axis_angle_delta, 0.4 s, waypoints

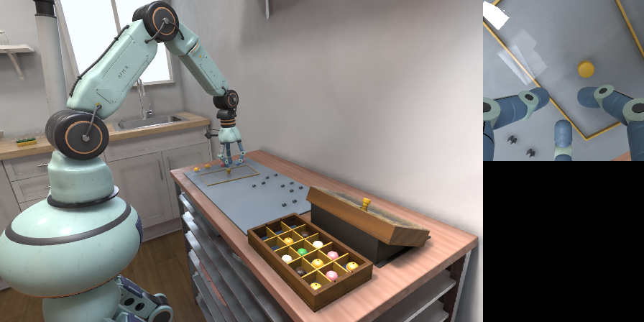R 467 139 74, 0 -1 -100, 96 30 -1, 31, tips 0 -24 146, 21 12 146, -20 11 146. Base. Camera 28 -789 425, 44 84 -32, 87 -48 -8

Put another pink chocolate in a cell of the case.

position: 2.9 14.7 -1.3; rotation: 0.07 0.05 1.00 1.3; thumb: 0.0 0.0 0.0; index: -0.1 0.0 0.0; middle: 0.0 0.0 0.0
